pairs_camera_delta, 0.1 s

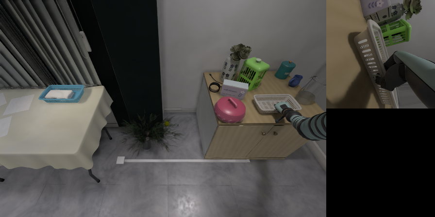R 880 17 1110, 57 27 78, -21 -87 45, 0, tips 15 39 123, 21 51 126, 5 50 123, -11 48 122, -28 48 109. Base. Camera 895, -3 -67 -74

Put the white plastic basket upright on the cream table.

position x=+0 y=-4 z=-5 rotation rx=+0.1 ry=+0.0 rz=+0.0 thumb thumb_x=+3 thumb_y=+28 thumb_z=-13 index index_x=-2 index_y=-20 index_z=-9 middle middle_x=+0 middle_y=-5 middle_z=-2 ring ring_x=+1 ring_y=-7 ring_z=-4 little little_x=+0 little_y=+1 little_z=+0
